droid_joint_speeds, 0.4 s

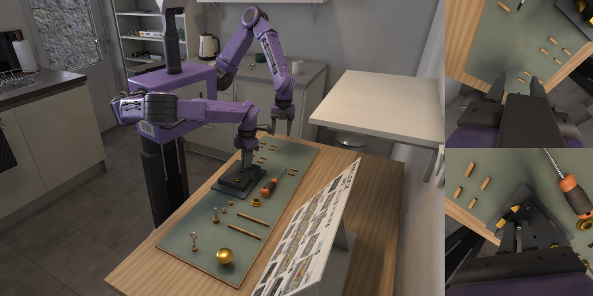R joints 110 13 69 104 -50 -84 -137, 405 27 64, 0 0 -100, 91 -42 0, 15. L joints 162 24 10 124 -21 -55 -12, 417 244 117, 0 0 -100, -83 -56 0, 52. Torso joints 734. Base. Camera 983 -720 679, -59 63 -50, 74 67 -3

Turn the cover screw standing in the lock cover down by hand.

[-0.38, 0.09, 0.34, 0.01, -0.15, -0.41, -1.15, 0.84, -0.01, 0.00, 0.00, 0.00, 0.00, 0.01, 0.00, 0.45, 0.002, 0.000, 0.000, 0.000]
